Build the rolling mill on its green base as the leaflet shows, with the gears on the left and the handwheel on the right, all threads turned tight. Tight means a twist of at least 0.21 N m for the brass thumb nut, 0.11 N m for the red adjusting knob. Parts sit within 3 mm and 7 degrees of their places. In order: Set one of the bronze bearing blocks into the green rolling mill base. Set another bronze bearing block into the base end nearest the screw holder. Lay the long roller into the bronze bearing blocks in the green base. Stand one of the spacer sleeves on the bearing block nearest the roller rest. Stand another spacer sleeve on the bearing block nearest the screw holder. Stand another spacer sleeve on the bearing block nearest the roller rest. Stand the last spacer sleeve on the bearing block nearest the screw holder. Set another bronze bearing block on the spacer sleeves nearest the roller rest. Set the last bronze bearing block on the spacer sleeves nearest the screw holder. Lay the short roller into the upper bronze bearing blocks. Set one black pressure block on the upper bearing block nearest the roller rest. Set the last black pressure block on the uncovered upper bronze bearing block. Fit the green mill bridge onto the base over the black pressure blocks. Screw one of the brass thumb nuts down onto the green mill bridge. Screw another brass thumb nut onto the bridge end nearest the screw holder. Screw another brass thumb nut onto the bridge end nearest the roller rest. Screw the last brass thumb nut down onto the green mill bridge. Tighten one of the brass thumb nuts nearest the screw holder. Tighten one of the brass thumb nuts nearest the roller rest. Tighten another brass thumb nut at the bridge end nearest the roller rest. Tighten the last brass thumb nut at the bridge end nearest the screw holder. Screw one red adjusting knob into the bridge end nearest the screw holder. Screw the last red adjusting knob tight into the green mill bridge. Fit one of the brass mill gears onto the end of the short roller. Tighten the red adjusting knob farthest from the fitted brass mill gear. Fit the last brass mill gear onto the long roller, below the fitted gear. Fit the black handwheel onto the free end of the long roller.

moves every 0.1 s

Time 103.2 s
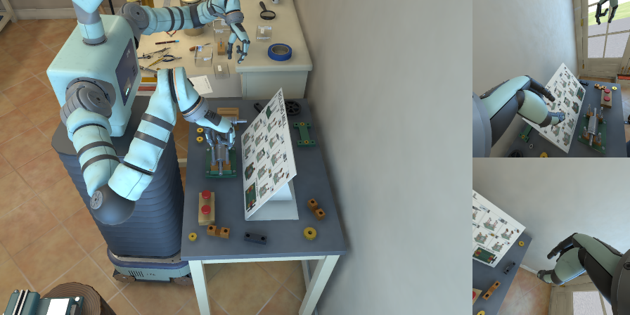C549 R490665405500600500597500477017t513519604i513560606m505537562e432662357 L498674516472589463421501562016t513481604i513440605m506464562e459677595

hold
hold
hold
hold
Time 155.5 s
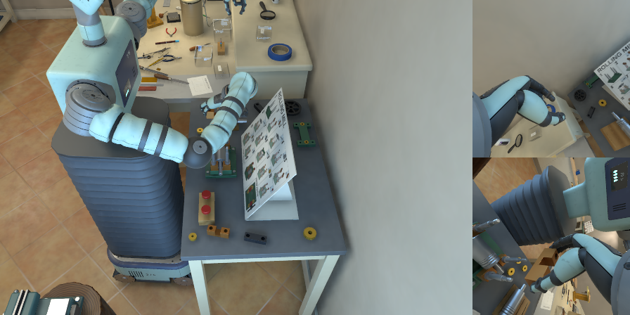C549 R482719496499591541400500498071t513498605i519581606m503581606e470686418 L499654557499600500401499488017t513481605i513440605m505464562e432632611

R504527506501496500500
R502520501501498499500
R501511498
R500504498
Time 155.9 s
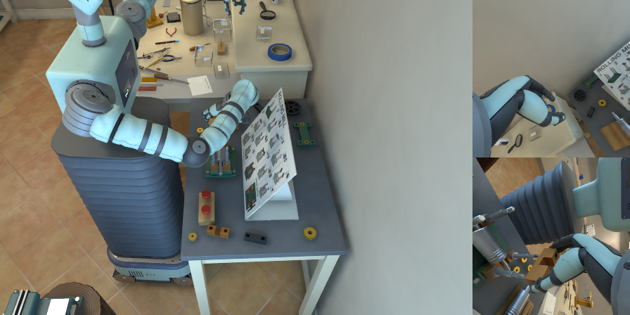C549 R483727498498591542400500494071t513498605i519581606m503581606e468690423 L498653557499600500401499488017t513481605i513440605m505464562e432632611

R500501498500501500500
R499500498
hold
R499499499
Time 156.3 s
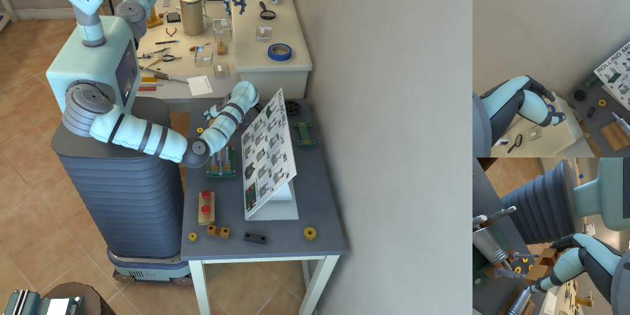C549 R483729498498591542400500495071t513498605i519581606m503581606e468691423 L499654557499600500401499488017t513481605i513440605m505464562e432632611

R499500499
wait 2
R499498498
hold
Rt501525501i498481501
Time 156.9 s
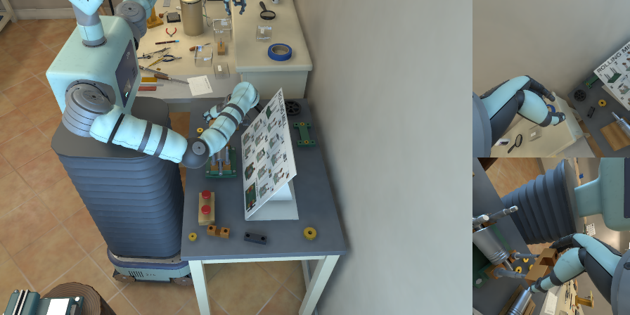C549 R483729497498591542400500495071t513498605i519581606m503581606e468692423 L499654557499600500401499488017t513481605i513440605m505464562e432632611

hold
hold
R500498498505500500500
R501498496509499501500e493512496
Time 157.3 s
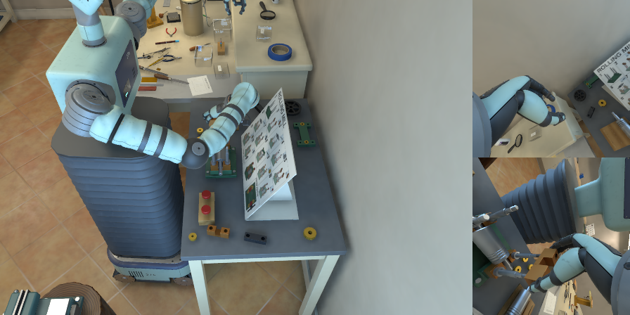C549 R483729497498590543400500495071t514498605i518581606m503581606e467692422 L499654557499600500401499488017t513481605i513440605m505464562e432632611

R500498496506499501500e494509498
R499499498502500500500e498503500
R498503499e499502501
R498507500
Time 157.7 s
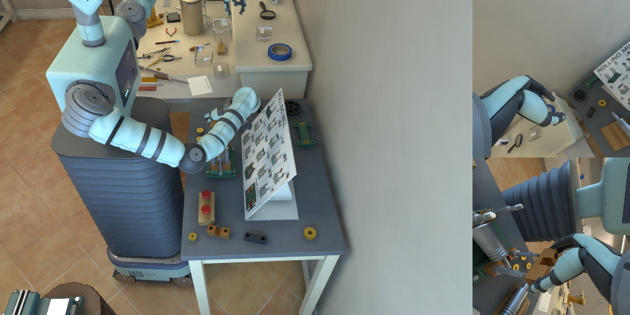C549 R483730497497587549400500494071t514498605i517581606m503581606e465696421 L499654557499600500401499488017t513481605i513440605m505464562e432632611

R499509499
R499511499t499525501i500481501
R499510499
R499508498
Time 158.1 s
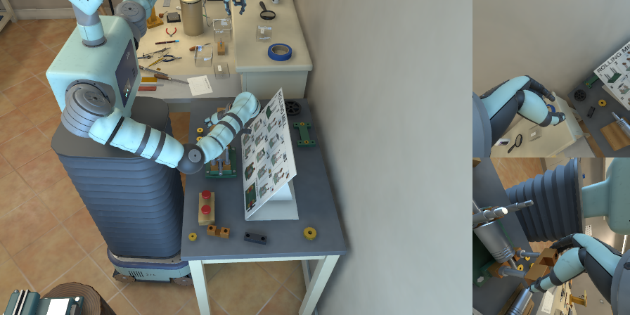C549 R483736497497587549400500494071t514497605i518581606m503581606e464698423 L499654557499600500401499488017t513481605i513440605m505464562e432632611

R498505498
R498503499
R499502499
R499502499
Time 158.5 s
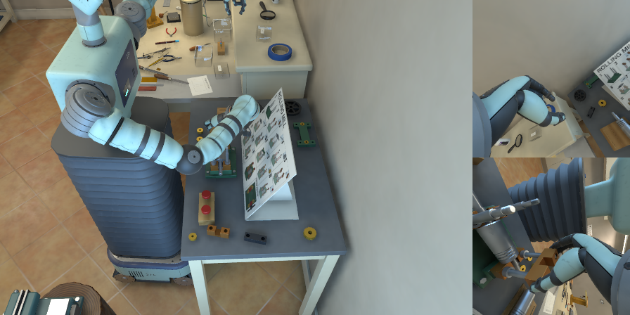C549 R483739497497587549400500494071t513498605i518580606m503581606e463699423 L498653557499600500401499488017t513481605i513440605m505464562e432632611

R499500499
hold
hold
hold
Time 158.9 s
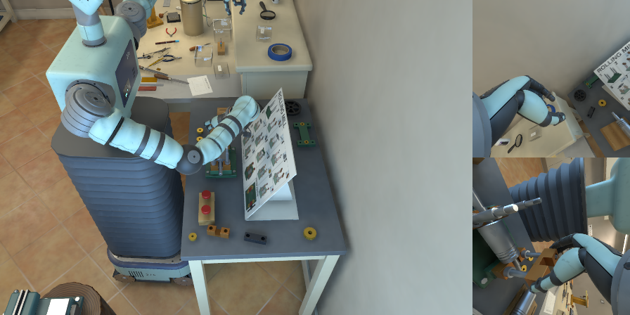C549 R483739497497587549400500494071t513497605i518581606m503581606e463700423 L499654557499600500401499488017t513481605i513440605m505464562e432632611

hold
hold
R500498498
hold
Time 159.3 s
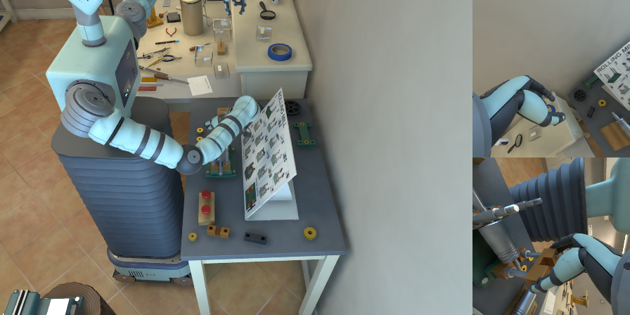C549 R483739497497587549400500494070t513498605i518581606m503581606e463699423 L498653557499600500401499488017t513481605i513440605m505464562e432632611

hold
R499510499
R499521499
R499523499
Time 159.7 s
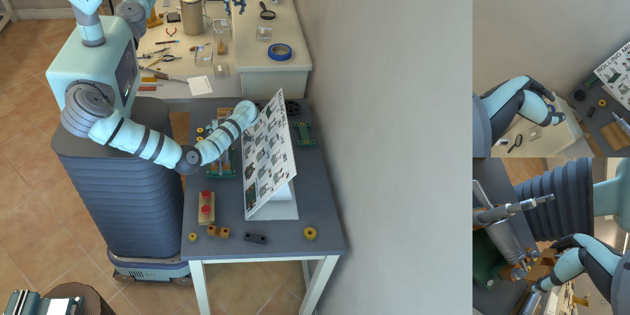C549 R483746497497587549400500494071t512498605i518581606m503581606e461701425 L498653557499600500401499488017t513481605i513440605m505464562e432632611

R499519498
R499510498
R499504499
R499501499
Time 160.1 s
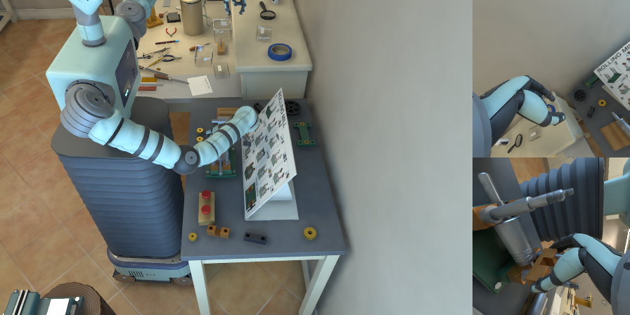C549 R483751497497587549400500494071t512498605i518581606m503581606e460704427 L498653557499600500401499488017t513481605i513440605m505464562e432632611

hold
R499498498
hold
R499498499
hold
R499499499t501519501i499485501m500492500
Rt500506501i500495501m500497500
Rt500499500i500501500m500501500
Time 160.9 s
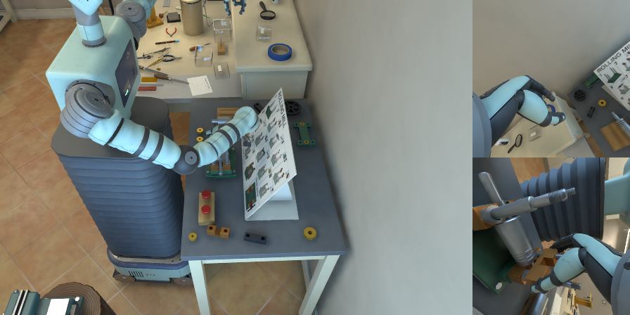C549 R483751497497587549400500494071t512497605i518581606m503581606e459704427 L498653557499600500401499488017t513481605i513440605m505464562e432632611

Rt500499500i500501500
Rt500499500i500502500m500502500
Rt500499500i500502500m500502500
Rt500497499i500504499m500506500
Rt501496499i500504499
Rt501496499
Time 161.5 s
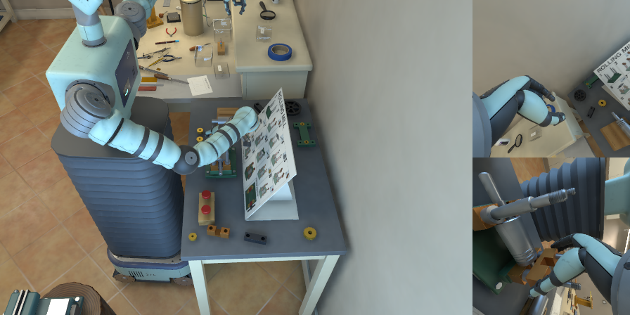C549 R483751497497587549400500494081t513490603i518588604m503588606e459704427 L498653557499600500401499488017t513481605i513440605m505464562e432632611

Rm501502499
hold
R499490499
R499473499
R499457499
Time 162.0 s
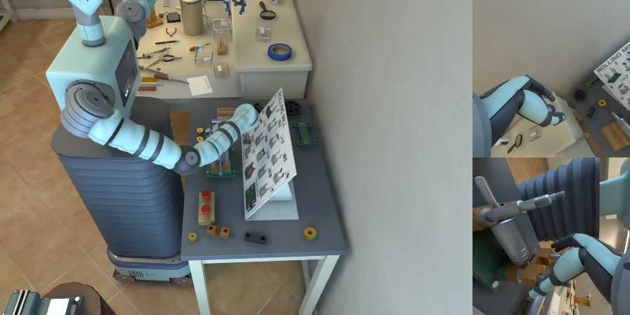C549 R484746497497587549400500495081t513489603i518589604m504589605e461702425 L499654557499600500401499488017t513481605i513440605m505464562e432632611

R499445498
R498450485500501500500
R498473461498505499500
R499493443497507498500
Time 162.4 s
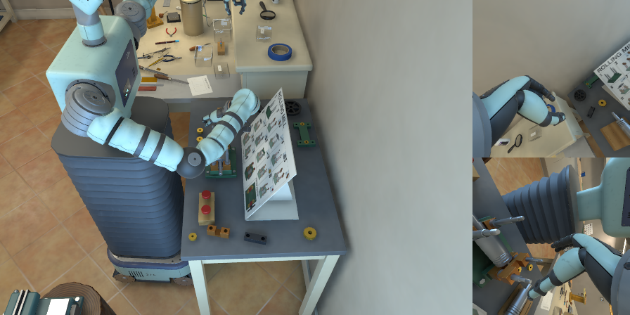C549 R484728489501588547400502499081t513489603i518589604m504589605e465695413 L499654558499600500401499488017t513481605i513440605m505464562e432632611

R500504437497506498500
R500511436496505498500
R499516438496504498500
R499518440496503499500e475503463
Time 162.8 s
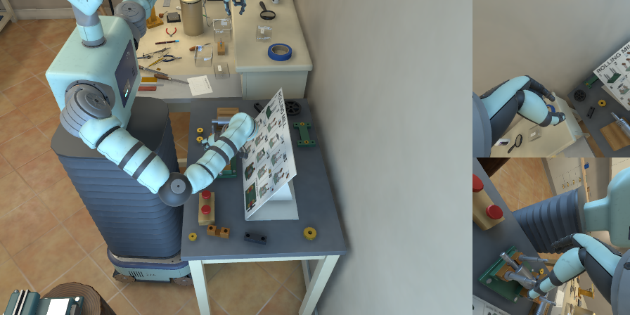C549 R484731464508590543400505506081t513489603i518589604m504589605e456695391 L498653557499600500401499488017t513481605i513440605m505464562e432632611

R499520440496502499500e475503468
R500521439497502500500e475500471
R500520439499503501500
R499520439500503501500
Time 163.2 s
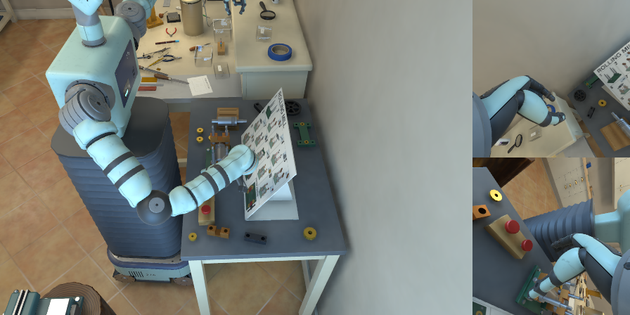C549 R484740438510591539401506510081t513489603i518589604m504589605e444695377 L498653557499600500401499488017t513481605i513440605m505464562e432632611

R498520440500504502500
R498520445501505503500
R499523453501505503500
R499526465501505502500
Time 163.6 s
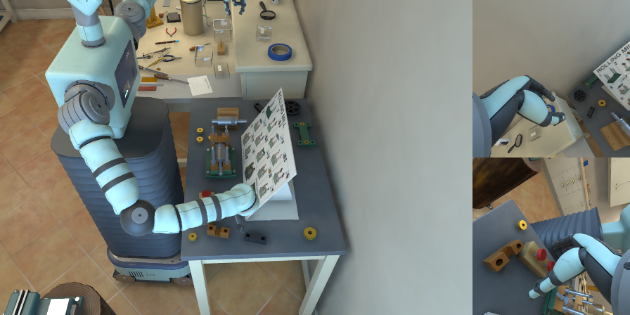C549 R484750413509591541401502517081t513489603i518589604m504589605e437695371 L498653557499600500401499488017t513481605i513440605m505464562e432632611

R499526479501503501500
R499521490
R499514496
R499508499
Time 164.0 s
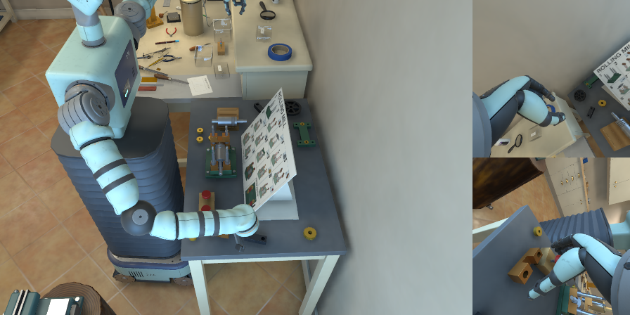C549 R484761404509590542402500520081t513489603i518589604m504589605e436699373 L499653557499600500401499488017t513481605i513440605m505464562e432632611

R499503501
R499501500
hold
R499499500500501500500
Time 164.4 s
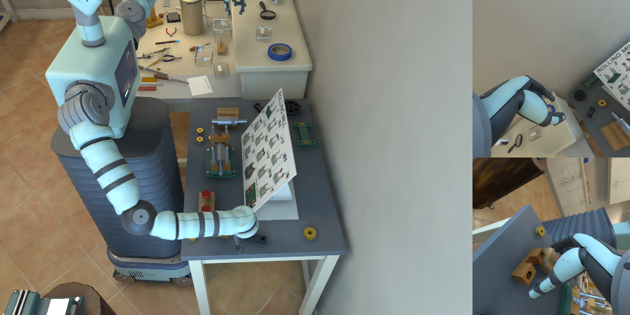C549 R484763404509591542402500520081t513489603i518589604m504589605e436700374 L498653557499600500401499488017t513481605i513440605m505464562e432632611

hold
hold
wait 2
R499499501
hold
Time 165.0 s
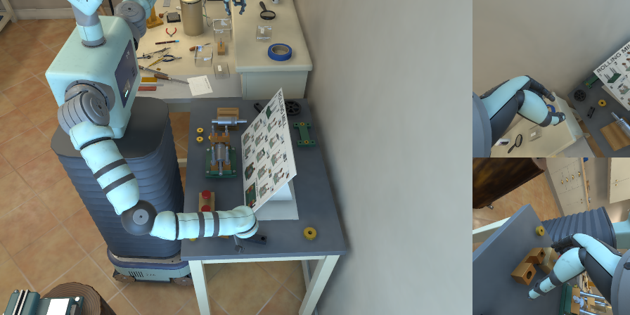C549 R484763404509591541402500521081t513489603i518589604m504589605e436700374 L498653557499600500401499488017t513481605i513440605m505464562e432632611

R499498501
hold
hold
R499509500500499500500
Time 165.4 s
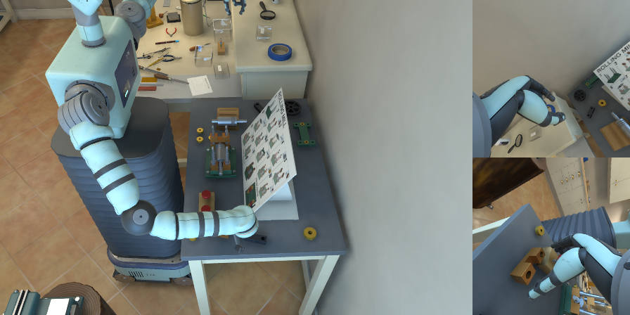C549 R484763404509591541402500521081t513489603i518589604m504589605e436700374 L498653557499600500401499488017t513481605i513440605m505464562e432632611

R498518499
R499518500
R499514500
R499509500
